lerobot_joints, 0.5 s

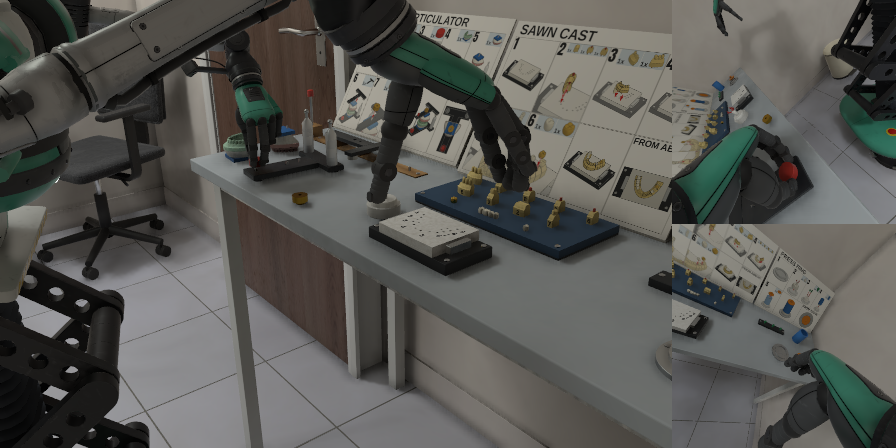R joints 83 87 -54 113 -100 75 -154, 496 -385 227, 1 0 -100, 100 0 1, 96, tips 15 -12 123, 21 106 124, 4 106 125, -13 107 122, -28 104 102. L joints -30 96 24 102 130 -63 -80, 420 347 41, 0 -1 -100, -17 99 -1, 20, tips 15 -27 124, 24 -62 126, 6 -63 125, -10 -43 56, -22 -42 51. Torso joints 211. Base. Camera 276 -902 428, 21 89 -39, 97 -25 -5
{"right_j1.pos": 83.1, "right_j2.pos": 86.8, "right_j3.pos": -53.5, "right_j4.pos": 112.6, "right_j5.pos": -99.6, "right_j6.pos": 75.2, "right_j7.pos": -153.8, "right_grip.pos": 100, "right_thumb_x.pos": 15.0, "right_thumb_y.pos": -12.0, "right_thumb_z.pos": 123.1, "right_index_x.pos": 21.1, "right_index_y.pos": 105.7, "right_index_z.pos": 124.2, "right_middle_x.pos": 4.0, "right_middle_y.pos": 106.3, "right_middle_z.pos": 125.3, "right_ring_x.pos": -12.5, "right_ring_y.pos": 106.7, "right_ring_z.pos": 121.6, "right_little_x.pos": -28.1, "right_little_y.pos": 104.4, "right_little_z.pos": 102.2, "left_j1.pos": -29.6, "left_j2.pos": 96.3, "left_j3.pos": 24.2, "left_j4.pos": 102.3, "left_j5.pos": 130.3, "left_j6.pos": -62.7, "left_j7.pos": -79.7, "left_grip.pos": 21, "left_thumb_x.pos": 14.7, "left_thumb_y.pos": -27.3, "left_thumb_z.pos": 124.4, "left_index_x.pos": 23.7, "left_index_y.pos": -61.7, "left_index_z.pos": 125.5, "left_middle_x.pos": 6.4, "left_middle_y.pos": -63.5, "left_middle_z.pos": 125.2, "left_ring_x.pos": -10.0, "left_ring_y.pos": -42.6, "left_ring_z.pos": 56.1, "left_little_x.pos": -21.8, "left_little_y.pos": -41.5, "left_little_z.pos": 50.9, "t1.pos": 210.5, "forward.pos": 0.0, "left.pos": 0.0, "turn_left.pos": 0.0}

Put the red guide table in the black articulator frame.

{"right_j1.pos": 83.1, "right_j2.pos": 86.8, "right_j3.pos": -53.5, "right_j4.pos": 112.6, "right_j5.pos": -99.6, "right_j6.pos": 75.2, "right_j7.pos": -153.8, "right_grip.pos": 100, "right_thumb_x.pos": 14.9, "right_thumb_y.pos": -12.0, "right_thumb_z.pos": 123.1, "right_index_x.pos": 21.1, "right_index_y.pos": 105.6, "right_index_z.pos": 124.3, "right_middle_x.pos": 3.9, "right_middle_y.pos": 106.3, "right_middle_z.pos": 125.3, "right_ring_x.pos": -12.6, "right_ring_y.pos": 106.7, "right_ring_z.pos": 121.6, "right_little_x.pos": -28.2, "right_little_y.pos": 104.3, "right_little_z.pos": 102.2, "left_j1.pos": -31.3, "left_j2.pos": 97.1, "left_j3.pos": 23.7, "left_j4.pos": 101.9, "left_j5.pos": 131.3, "left_j6.pos": -60.9, "left_j7.pos": -81.3, "left_grip.pos": 6, "left_thumb_x.pos": 16.8, "left_thumb_y.pos": -42.5, "left_thumb_z.pos": 120.3, "left_index_x.pos": 22.1, "left_index_y.pos": -53.7, "left_index_z.pos": 122.8, "left_middle_x.pos": 6.2, "left_middle_y.pos": -55.6, "left_middle_z.pos": 122.3, "left_ring_x.pos": -10.2, "left_ring_y.pos": -42.9, "left_ring_z.pos": 56.0, "left_little_x.pos": -21.4, "left_little_y.pos": -41.5, "left_little_z.pos": 50.8, "t1.pos": 210.5, "forward.pos": -0.1, "left.pos": -0.1, "turn_left.pos": 0.0}
